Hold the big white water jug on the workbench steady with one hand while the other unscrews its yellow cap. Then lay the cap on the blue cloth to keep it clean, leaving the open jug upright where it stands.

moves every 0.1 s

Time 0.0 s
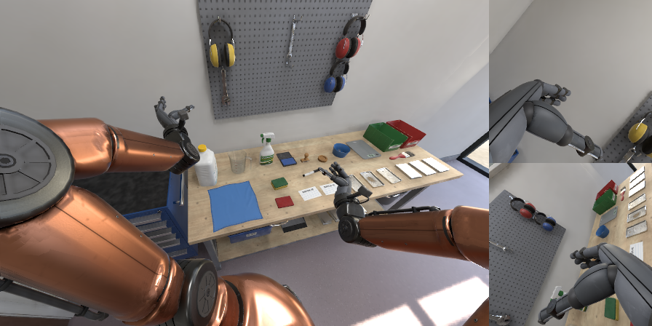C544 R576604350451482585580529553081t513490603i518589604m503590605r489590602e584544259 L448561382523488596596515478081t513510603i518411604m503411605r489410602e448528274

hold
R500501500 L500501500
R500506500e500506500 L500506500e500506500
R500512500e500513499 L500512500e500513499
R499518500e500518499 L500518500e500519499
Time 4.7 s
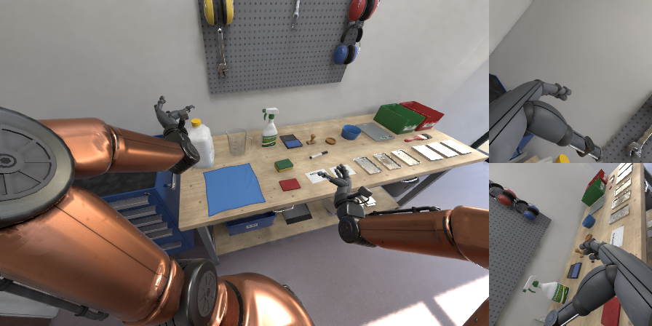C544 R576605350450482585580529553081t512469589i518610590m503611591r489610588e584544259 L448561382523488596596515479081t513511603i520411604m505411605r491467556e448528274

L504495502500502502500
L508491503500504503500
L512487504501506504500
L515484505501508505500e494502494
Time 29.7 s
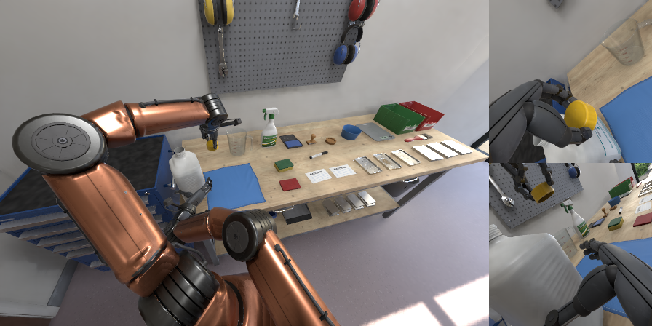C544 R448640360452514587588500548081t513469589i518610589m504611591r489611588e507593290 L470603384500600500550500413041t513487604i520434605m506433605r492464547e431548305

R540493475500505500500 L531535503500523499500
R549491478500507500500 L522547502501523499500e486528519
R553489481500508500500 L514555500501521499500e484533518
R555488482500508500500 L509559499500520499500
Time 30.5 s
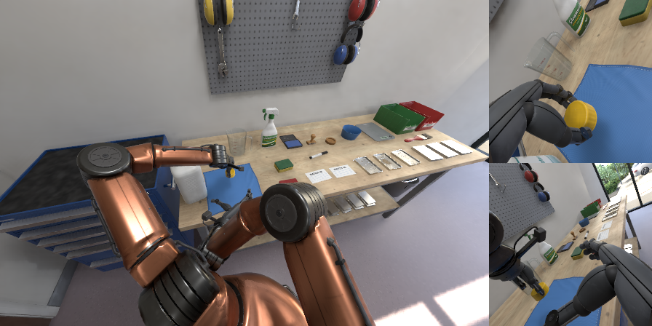C544 R493632341471514595595500530081t513469589i518610589m504611591r489611588e526568290 L485650386500600500486500401041t513487604i520434605m506433605r492464547e421576321

R524495493500505500500e502486492 L504542499500512500500
R512497497e499493495 L503533500500509500500
L502526500500505499500t499483497
L500519500
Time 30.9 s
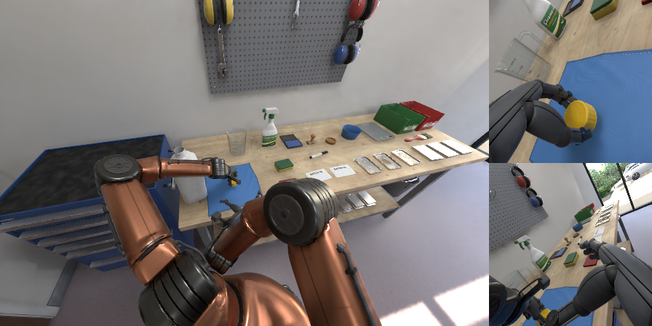C545 R499630340474514596597500526081t513469589i518610589m504611591r489611588e526564287 L486666386500600500472500404041t513487604i520434605m506433605r492464547e419588324

L500515500
R501500499 L500510500
L500506500
L500503500t502483497i499509499
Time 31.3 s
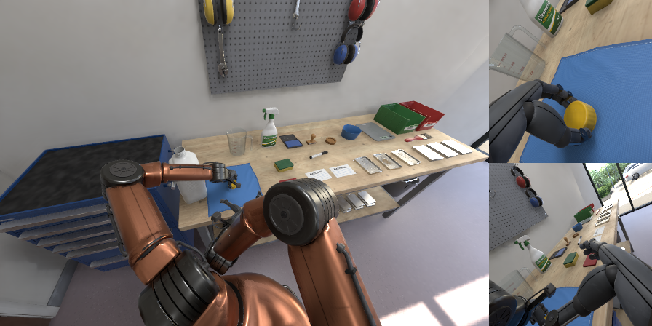C545 R499630339475514596597500526081t513469589i518610589m504611591r489611588e526564287 L486671386500600500472500404041t511487604i520434605m506433605r492464547e419593325

hold
hold
L500501499
Lt502487498i499507499m500507499
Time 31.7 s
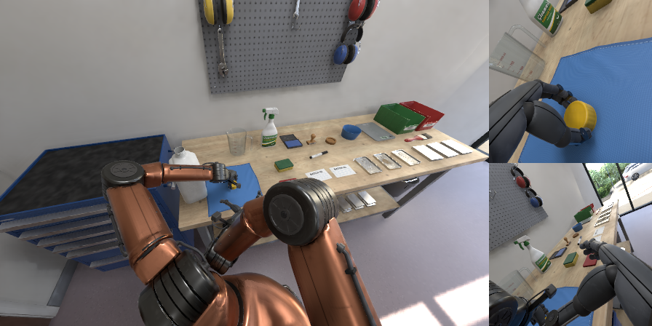C545 R499630339475514596597500526081t513469589i518610589m504611591r489611588e526564287 L486671386500600500472500404041t512487604i520434606m506433605r492464547e419593325

Lt500496500i500502500m500502500
Lt500501500i500499500m500499500
Lt499503500i500497500m500497500
Lt500505500i500495500m500495500
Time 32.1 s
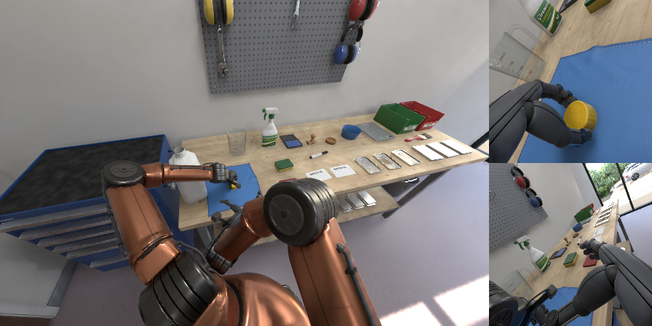C545 R499630339475514596597500526081t513469589i518610589m504611591r489611588e526564287 L486672386501600500472500404045t512489605i520432606m505431605r492464547e419593325

Lt500509500i500491500m500491500r500501504
L500500500t501507500i500494500m500495500
Lt501503500m500498500r500500505
L500499500t501503500i500497500m500499500r500501505
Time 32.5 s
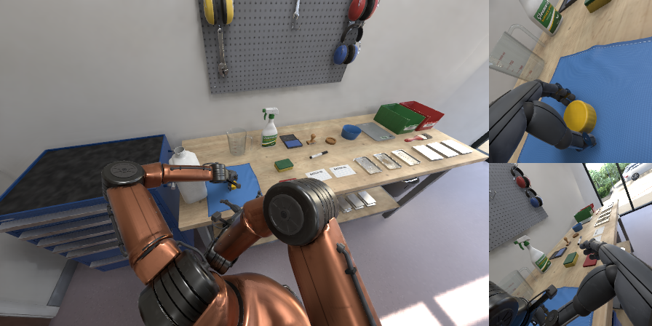C545 R499630339475514596597500526081t513469589i518610589m504611591r489611588e526564287 L486672386500600500472500404059t512496605i520425606m506424605r492465551e419593325

L500493500501501501500t500502500i500498500
L500485500501501502500r500501503
L500472499501500503500m500499500
L500460499501500504500e507462495
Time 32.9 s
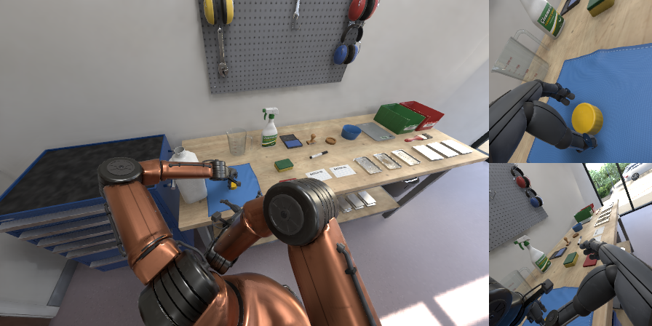C545 R499630339475514596597500526081t513469589i518610589m504611591r489611588e526564287 L486665386498600501472500404062t513498605i520423606m506423605r492466555e419588324

L496453498502500507500
L493449497503501510500
R500500500 L489447496504501513500
L487446495505501515500
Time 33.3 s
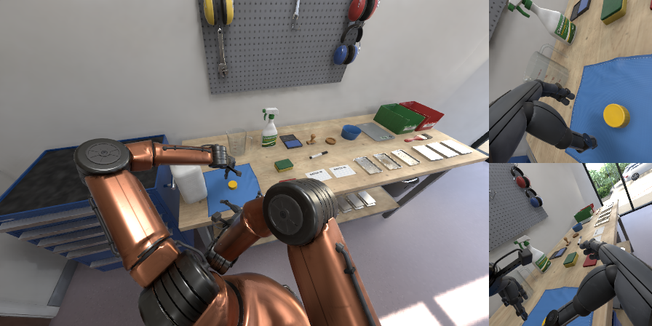C545 R499631339475514596597500526081t513469589i518610589m504611591r489611588e526564288 L483643385484599506471501404063t513498605i520423606m506423605r492466555e423568318

L485446494505501516500
L484446494505501517500e520453471
L482446494505500517500
L479449494505500516500
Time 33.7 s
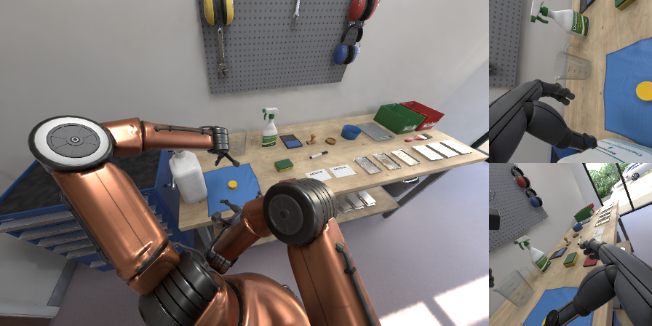C545 R499631340475514596597500526081t513469589i518610589m504611591r489611588e526564287 L476622383463592513469501405063t513498605i520423606m506423605r492466555e431547305

L472459493505501515500
L466471493504501514500e509478466
L461479492504501513500e488496475
L454485492504501513500
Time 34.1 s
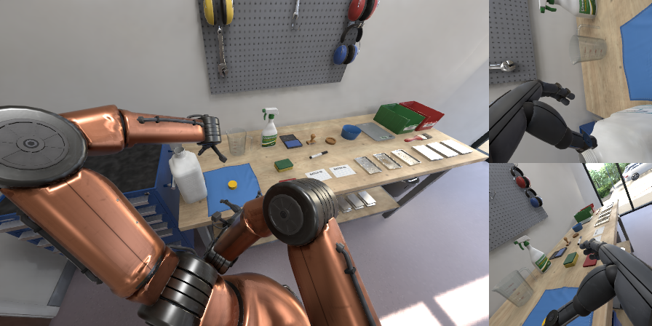C544 R499631340475514596597500526081t513469589i518610589m504611591r489611588e526564288 L461604380442579520468500405063t513498605i520423606m506423605r492466555e433538291

L456489492504500511500
L469493493503500507500
L484495496502500504500
L495498499
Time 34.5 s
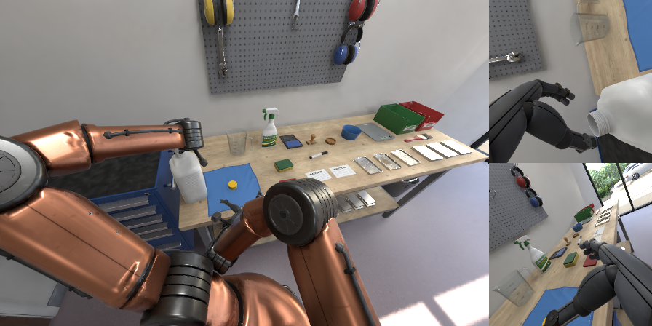C544 R499631340475514596597500526081t513469589i518610589m504611591r489611588e526564288 L446600377434571523467501405063t512498605i520423606m506423605r492466555e424542284

L499500500500500501500
L500500500
hold
L499502501
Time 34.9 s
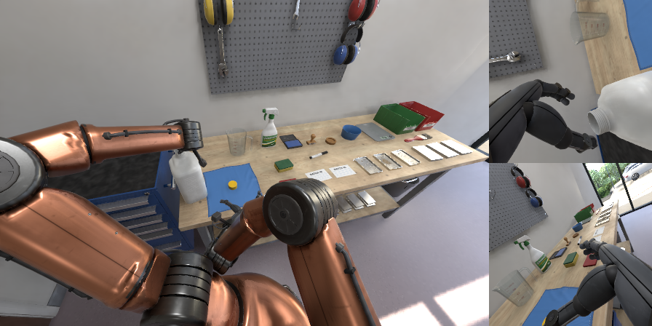C544 R499631340475514596597500526081t513469589i518610589m504611591r489611588e526564288 L446601377433571523467500406063t512498605i520423606m506423605r492466555e424542284

L496506502
L492511504
L488515505
L486516505
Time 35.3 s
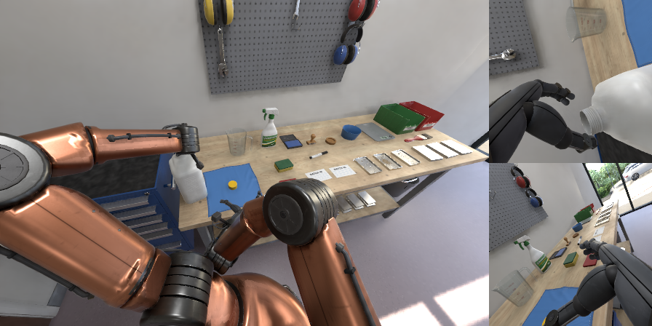C545 R499631340475514596597500526081t513469589i518610589m504611591r489611588e526564288 L442606379433570523467500405063t512498605i520423606m506423605r492466555e425542285

L487515504
L489512503t500496500i500503500m500504500
L492508503
L496504502t500499500i500499500m500501500
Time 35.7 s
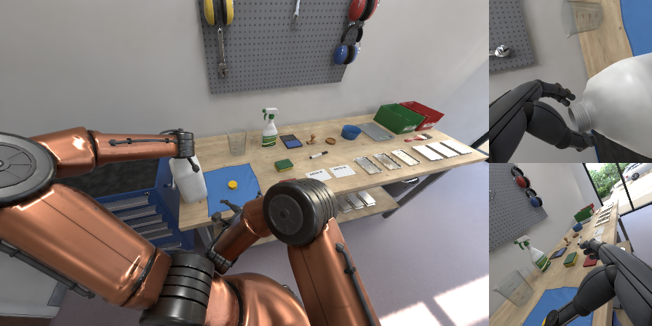C545 R499631340475514596597500526081t513469589i518610589m504611591r489611588e526564288 L437611381433571523467500405057t513495605i520425606m506426605r492466555e423544287

L498501500t500492500i499503500m500504500
Lt500499500i500502500m500501500
Lt500492500i500503500m500504500
Lt500497500i500503500m500505500
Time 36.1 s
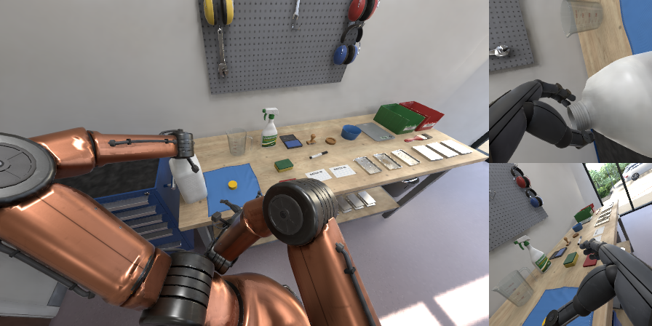C544 R499631340475514596597500526081t513469589i518610589m504611591r489611588e526564288 L437611381433570523467500406050t513491605i520427606m506429605r492466555e423544287

Li500503500
Lt500497500i500503500m500505500
Lt500496500i500504500m500505500
Li500504500m500505500
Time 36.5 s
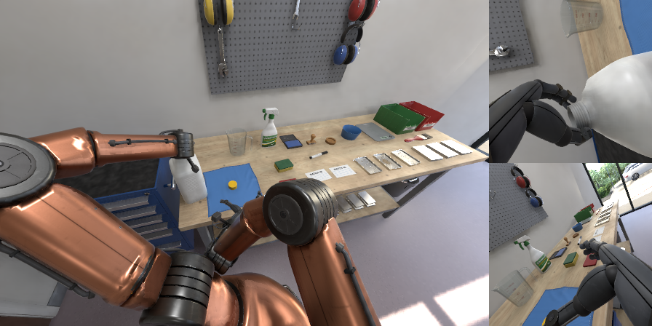C545 R499631340475514596597500526081t513469589i518610589m504611591r489611588e526564288 L437611381433571523467500406041t513487605i520432606m506434605r492466555e423544287

Lt500496500i500504500m499500500
Lt500496500i500505500m500499500
Lt500501500i500505500
L500500500i500506500
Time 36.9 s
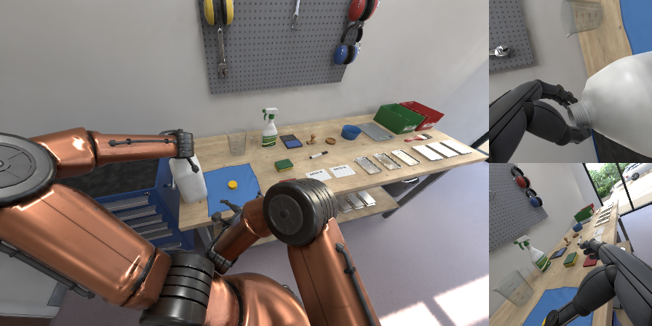C544 R499631340475514596597500526081t513469589i518610589m504611591r489611588e526564288 L437611381433570523467500406038t513486605i520436606m505433605r492466555e423544287

Lt500491498i500505499m500505499
Lt501478495i499510498m500510497r500500498
Lt502472492i499513497m499513496
Li498514497r500500498
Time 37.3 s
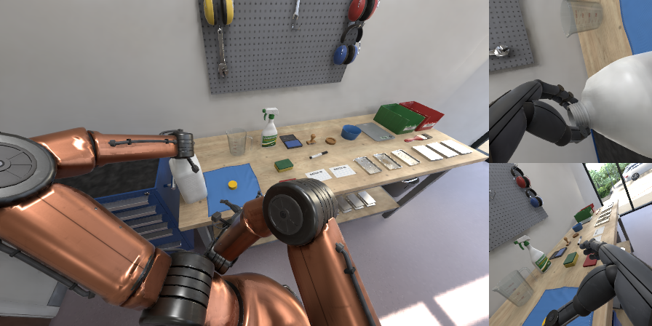C544 R499631340475514596597500526081t513469589i518610589m504611591r489611588e526564288 L437611381433571523467500406034t512483604i520437606m505436605r492466553e423544287

Lt503472491i498515496m499514496r500500498
Lm500514496r500500498
Lt503471490i498516496m500515496r500500498
Lt503469490i498516496r500500498
L500498500t503469489r500500498
L500496500m500515495r500500498
L500492500
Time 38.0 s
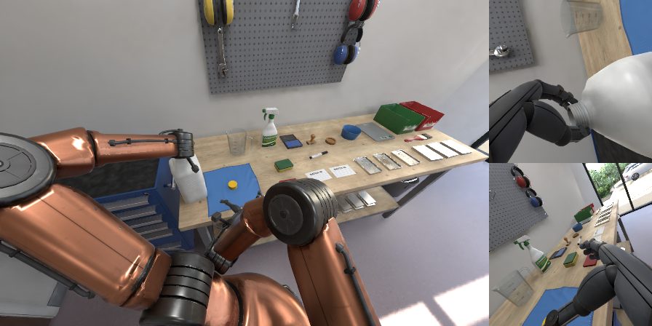C545 R499631339475514596597500526081t513469589i518610589m504611591r489611588e526564287 L437611380433571523467500406034t513483604i520438605m505436605r492466550e423544286

L500487501r500499498
L502485504501501500500
L504486508501502500500
L504486512501503500500e502501506
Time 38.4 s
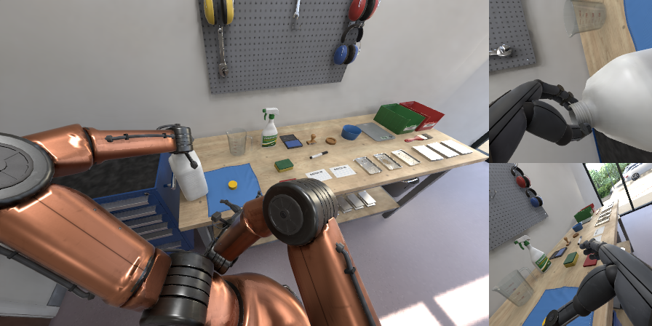C545 R499631339475514596597500526081t513469589i518610589m504611591r489611588e527564287 L437607382434571524466500406033t516483604i520437605m506436605r492465548e424543286

L504490517501504500500t498470490r500499499e502503510
L504494522501505500500e502505516
L504496527500506500500e499510520
L504495533501508500500e495516524
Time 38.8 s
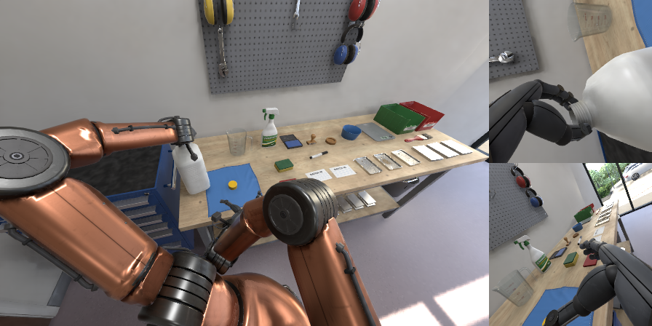C545 R499631339475514596597500526081t513469589i518610589m504611591r489611588e526564287 L438606392436571528460499408034t515483605i520437605m506436605r492464547e424546292

L504495538501509500500e493521527
L504495542501509500500e494525530
L505495544502509500500e497527531
L505494543502509500500e500527530
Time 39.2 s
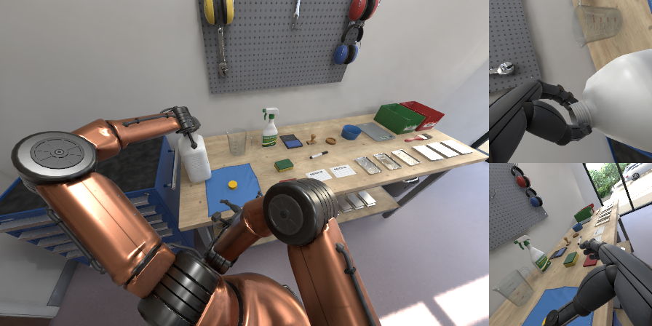C545 R499631339475514596597500526081t513469589i518610589m504611591r489611588e527564287 L439606411440571536448499414033t515483605i520437605m506436605r492464547e421557305

L504493539502509500500t497470489i499517496e502525528
L504492534502508500500e505522525
L503492529502507500500e506520523
L503494524501506500500e507517519
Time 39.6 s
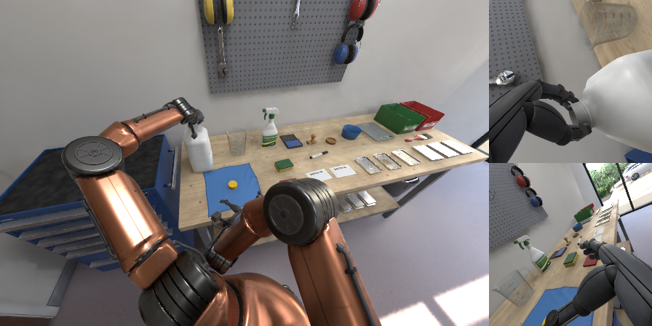C545 R499631339475514596597500526081t513469589i518610589m504611591r489611588e527564287 L440606427445571543438500421033t515483605i522438606m506436605r492464547e423568317

L503496519501505500500e507514516
L503500513501504500500e505512512
L502504508e503510508
L501505503501501501500e501507504
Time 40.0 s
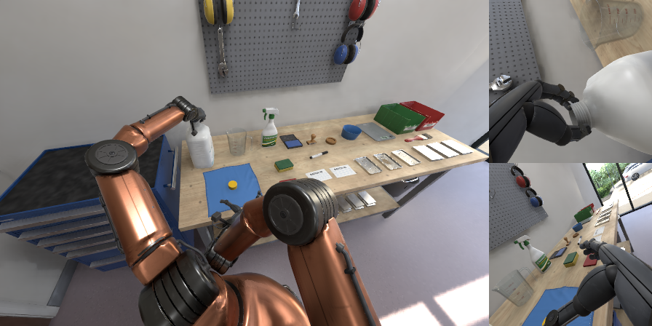C545 R499631339475514596597500526081t513469589i518610589m504611591r489611588e527564287 L441609435447571546434500425033t514483605i522438606m507436605r492464547e425575323

L502503500e500503501
L502501497501500500500
hold
hold
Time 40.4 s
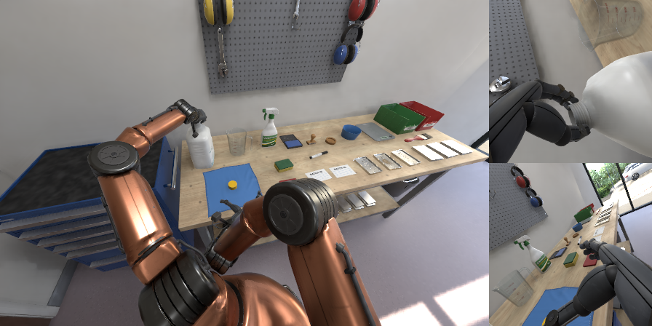C545 R499631339475514596597500526081t513469589i518610589m504611591r489611588e526564287 L441611436447570547434501425033t513483604i522438606m506435605r492464547e425576323

hold
L500500498
L499505499t500477493i498512497m499513496
L499505499499500500500t500492498i499504499m500504499
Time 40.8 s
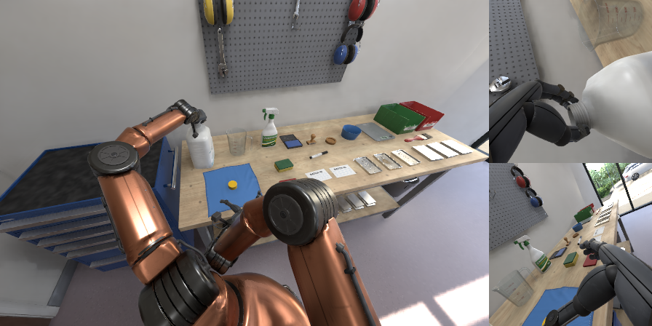C545 R499631340475514596597500526081t513469589i518610589m504611591r489611588e526564287 L441611436447570548434501425033t512483604i521438605m506435605r492464547e424576324

Lt501501500i500499500m500499500
Lt501503500i501497500m501497500
Lt501505500i501495500m501495500
Lt501514500i500488500m500487500r500501504
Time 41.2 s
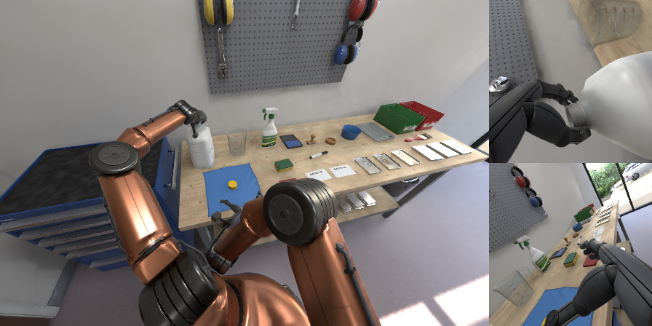C545 R499631340475514596597500526081t513469589i518610589m504611591r489611588e526564288 L441612436447571547434500425039t512485604i522435605m506433606r492464547e424576324

Lt500511500i499489500m499489500
Lt500506500i498495500m499497500r500501504
L501499499t500505500i499495500m499498500r500501504
L502497497t500506500i499495500m500497500r500501504
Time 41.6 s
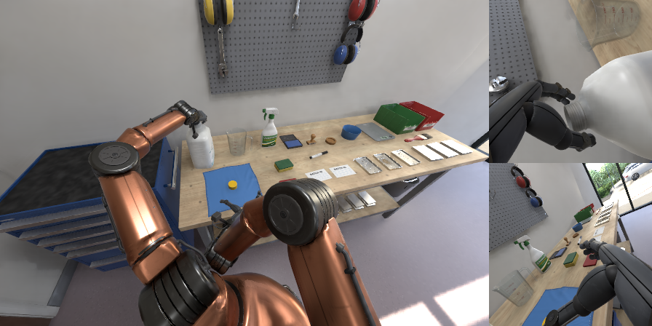C545 R499631340475514596597500526081t513469589i518610589m504611591r489611588e526564288 L441612436447571547434500425059t512496604i520425606m506423606r492465551e424576324

L504493495r500501504
L509487492
L513483488
L514479483
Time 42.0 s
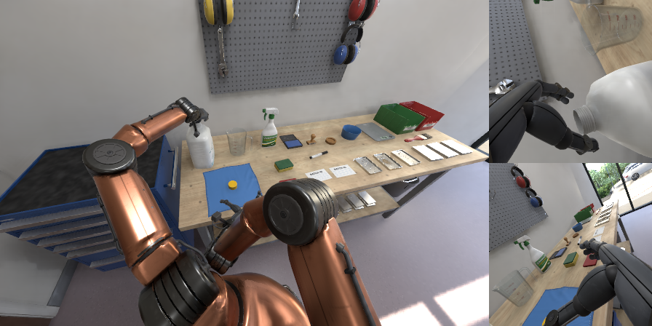C545 R499631340475514596597500526081t513469589i518610589m504611591r489611588e526564287 L444607432447571547434500425069t512502604i520420606m506420606r492466555e424572322

L513478478
L512476472
L510476468e500469474
L509477467
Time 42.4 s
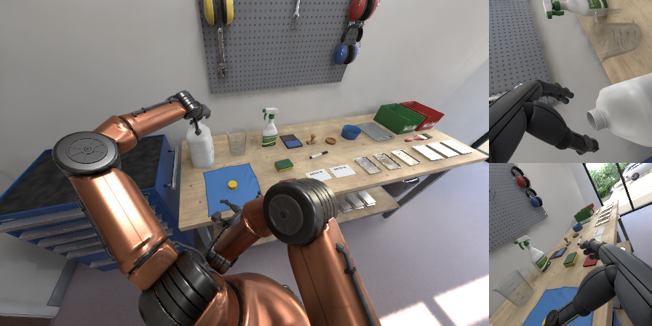C545 R499631340475514596597500526081t513469589i518610589m504611591r489611588e526564287 L450597421447571547434500425069t512502604i520420606m506420606r492466556e424560312

L509479469
L507484477
L504490486
L502495493
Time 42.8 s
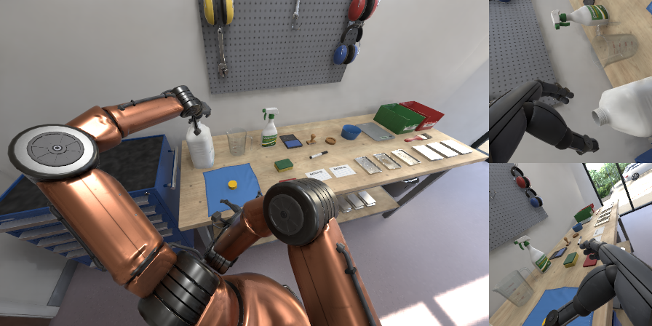C544 R499630340475514596597500526081t513469589i518610589m504611591r489611588e526564288 L453590411447571547434500425069t512502604i520420606m506420606r492466556e425551304

hold
hold
L500500500
hold
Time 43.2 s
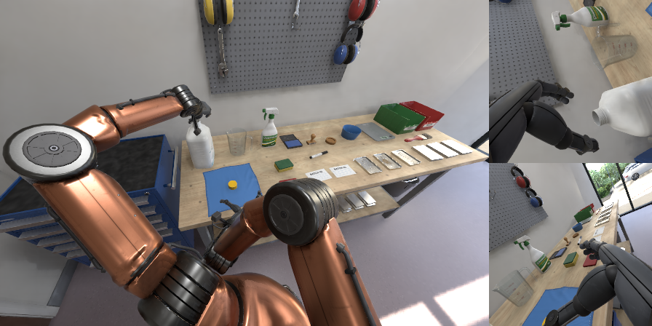C545 R499630340475514596597500526081t513469589i518610589m504611591r489611588e526564287 L453590410447571547434500425069t512502604i520420606m506420606r492466556e425551303

hold
hold
hold
hold
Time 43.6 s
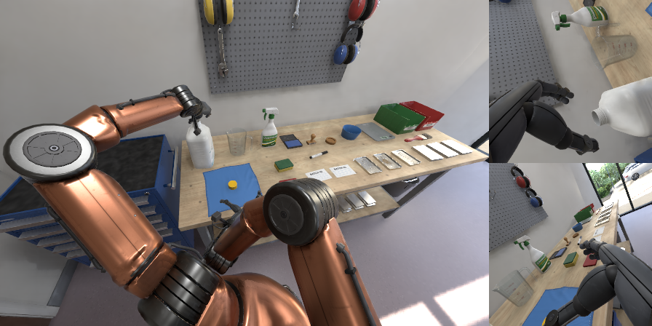C545 R499630340475514596597500526081t513469589i518610589m504611591r489611588e526564287 L453590410447571547434500425069t512502604i520420606m506420606r492466556e425551303

done
